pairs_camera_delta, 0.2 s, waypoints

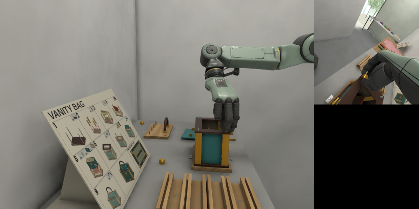R 228 71 801, 1 98 19, 10 19 -98, 12, tips 18 40 148, 32 70 150, 8 71 150, -13 48 73. Base. Camera 373, -1 -98 -18

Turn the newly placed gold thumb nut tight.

position x=-1 y=+0 z=-1 rotation rx=+0.1 ry=+14.0 rz=+2.5 grip=-12 thumb thumb_x=+2 thumb_y=+11 thumb_z=-3 index index_x=-2 index_y=-7 index_z=-2 middle middle_x=-1 middle_y=-5 middle_z=-2 ring ring_x=+0 ring_y=+1 ring_z=-3 | base forward=+0 left=+0 turn_left=+0.0
